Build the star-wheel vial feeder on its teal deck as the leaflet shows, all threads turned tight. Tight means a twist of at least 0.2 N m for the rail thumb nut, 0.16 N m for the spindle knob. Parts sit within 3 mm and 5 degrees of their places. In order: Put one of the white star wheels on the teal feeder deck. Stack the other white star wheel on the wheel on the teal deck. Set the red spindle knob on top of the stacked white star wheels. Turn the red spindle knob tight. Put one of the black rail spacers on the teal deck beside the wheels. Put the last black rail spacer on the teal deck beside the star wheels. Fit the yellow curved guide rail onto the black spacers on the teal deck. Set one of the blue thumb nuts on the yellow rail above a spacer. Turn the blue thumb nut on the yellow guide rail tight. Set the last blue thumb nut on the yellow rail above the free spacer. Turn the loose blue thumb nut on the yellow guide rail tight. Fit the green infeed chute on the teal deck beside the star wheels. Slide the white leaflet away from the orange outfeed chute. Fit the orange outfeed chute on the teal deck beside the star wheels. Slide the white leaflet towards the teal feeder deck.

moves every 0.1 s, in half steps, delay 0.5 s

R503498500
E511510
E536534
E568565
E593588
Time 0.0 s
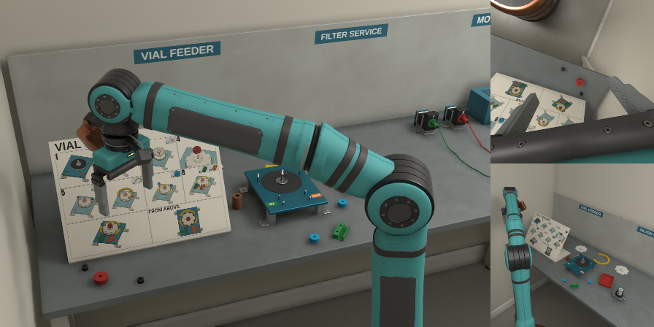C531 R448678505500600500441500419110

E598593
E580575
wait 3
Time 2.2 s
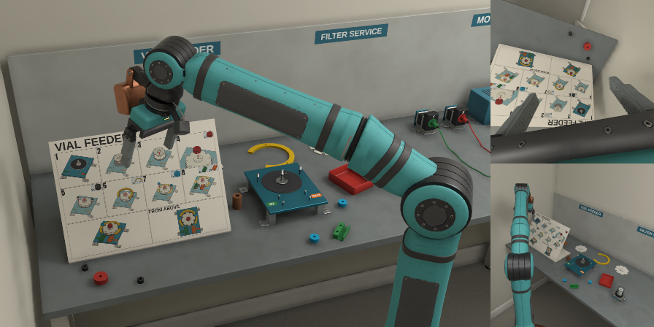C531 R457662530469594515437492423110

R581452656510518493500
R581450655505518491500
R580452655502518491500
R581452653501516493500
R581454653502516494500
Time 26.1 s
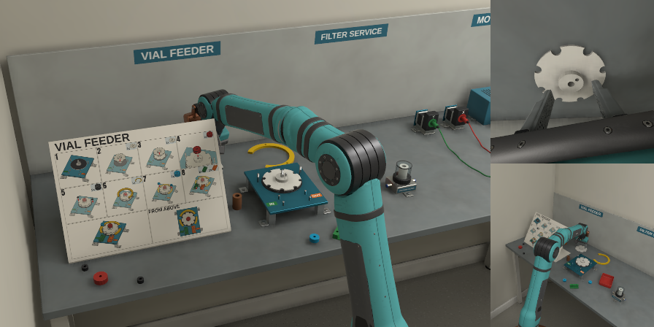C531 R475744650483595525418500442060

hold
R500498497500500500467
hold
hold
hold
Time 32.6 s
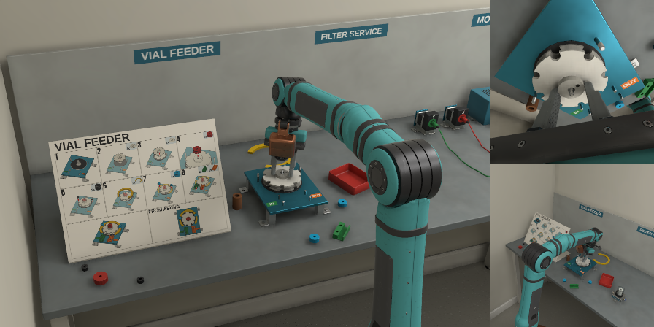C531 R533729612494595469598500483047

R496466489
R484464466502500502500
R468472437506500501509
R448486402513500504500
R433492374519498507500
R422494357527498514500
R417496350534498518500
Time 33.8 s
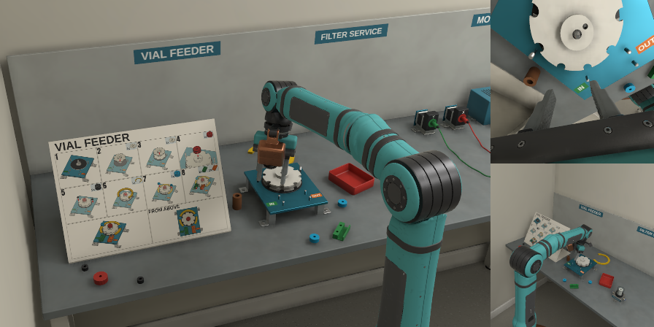C531 R523724593492597477599504483054

R372496372514498526500
R363494382509498523500
R355496392506498519500
R346496402
R342498412499500506500
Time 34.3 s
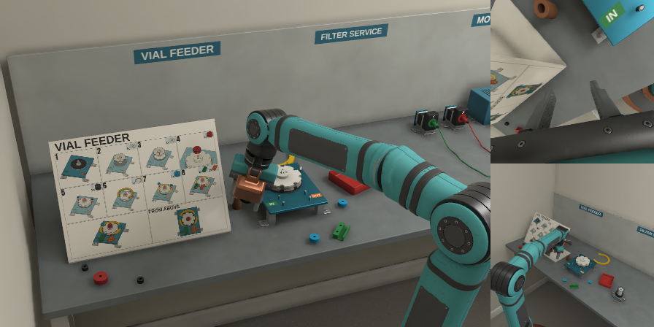C531 R504724565475597501596525487054

R337500422495500492500
R336502431492500479500
R336508437488500467500
R340516439487500457500
R349534443489500455500
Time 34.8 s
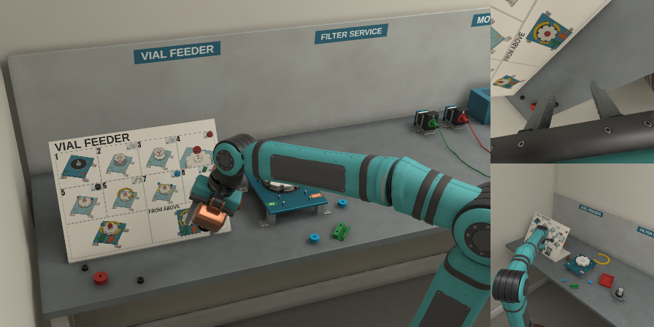C531 R478724542462592508592539491054

R361550448491498457500
R390566459496498464500
R422574471497498474500
R456570483
R479556492499500492500
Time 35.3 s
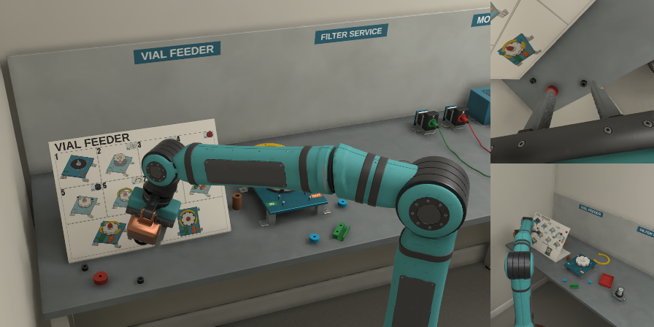C531 R446725529475597503596525488054

R494534497500500498500
hold
R502504500
hold
hold
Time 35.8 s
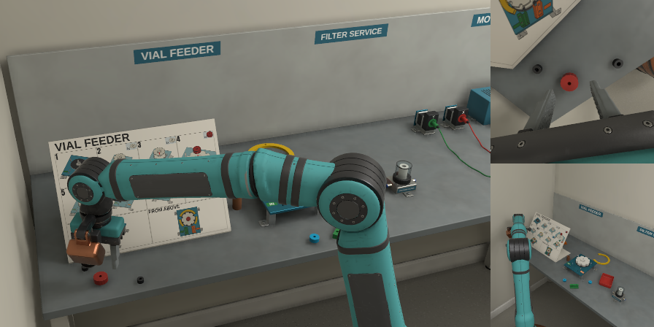C531 R424737521499600500599501489054

hold
hold
R502496504
hold
hold
hold
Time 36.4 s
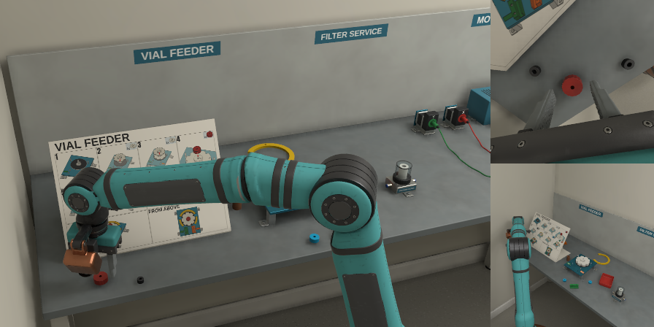C531 R423742520500600500599500489054

hold
R504500500
R504504500
R504508500
R502510500
R502510500
R502510500
R504510500
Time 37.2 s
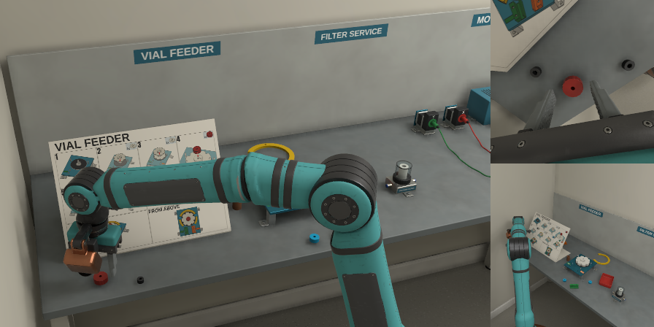C531 R423742521500600500599500489054

R504510502
R504510502
R502510502
R502510500
hold
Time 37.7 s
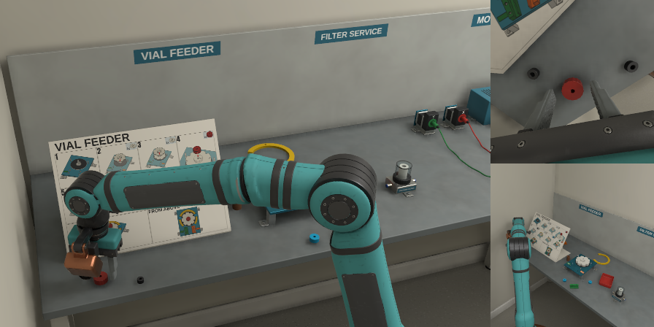C531 R423745521500600500599500489054

hold
hold
R502496500500500500469
hold
hold
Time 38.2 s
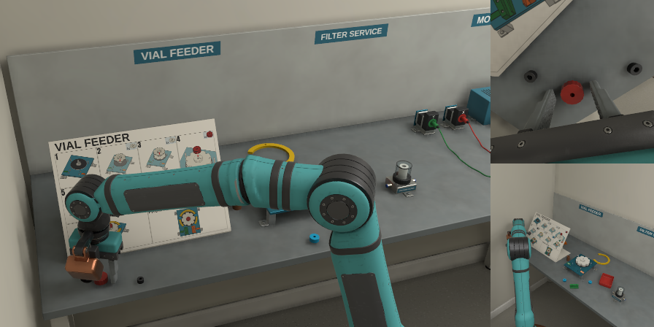C531 R423747521500600500599500489054

hold
hold
hold
R504480502
R509462505500500502500
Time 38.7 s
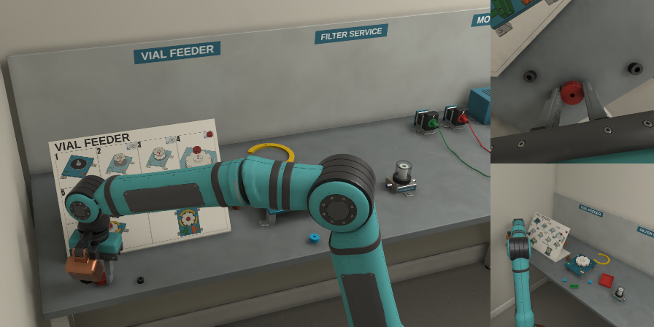C531 R423747521500600500599500489032

R528442517503500506500
R556432532503500512500
R588432551509500523500
R612440568512500537500
R627450578519498548500
R634458584526498553500
R636464588530500551500
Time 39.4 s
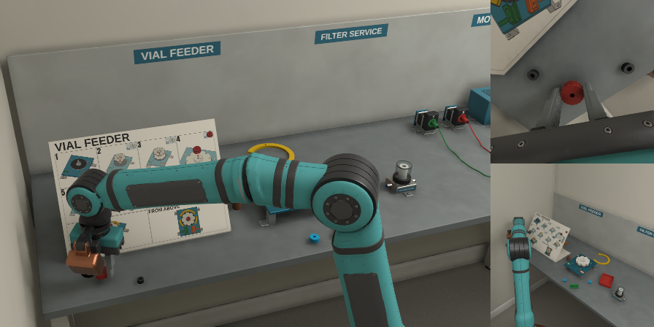C531 R425742522499600500599501489032

R637466589533500547500
R639466595531502535500
R639466596530502524500
R640468600525504509500
R636470605522504497500
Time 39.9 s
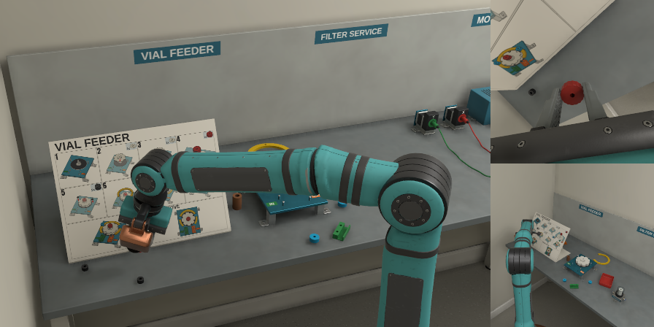C531 R447732535472595510595529491032

R635472611518506490500
R632470616516504486500
R631472619510504478500
R628472622500504470500
R624476622488504462500
